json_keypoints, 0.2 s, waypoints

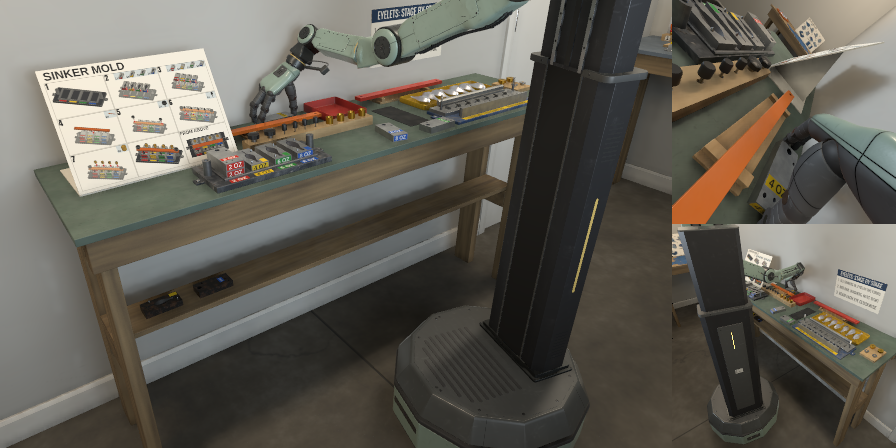R 467 -644 882, 8 -21 -97, 96 29 2, 115, tips 19 -13 147, 30 124 150, 9 126 150, -13 49 79. Base. Camera 881 979 1420, -31 -81 -49, -93 36 -1
{"arm": {"points": [457.4, -618.7, 998.9, 402.0, -663.2, 880.9, 531.6, -624.6, 883.0], "thumb": [19.3, -12.7, 147.1], "index": [30.5, 123.6, 149.8], "middle": [8.7, 125.9, 149.7], "ring": [-13.3, 48.5, 79.2]}, "base": [0.0, 0.0, 0.000]}

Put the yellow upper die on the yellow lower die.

{"arm": {"points": [457.3, -618.8, 999.0, 407.8, -661.5, 881.0, 525.8, -626.4, 883.0], "thumb": [19.3, -1.7, 148.1], "index": [30.5, 118.6, 149.8], "middle": [7.7, 119.9, 149.7], "ring": [-13.3, 48.9, 78.9]}}
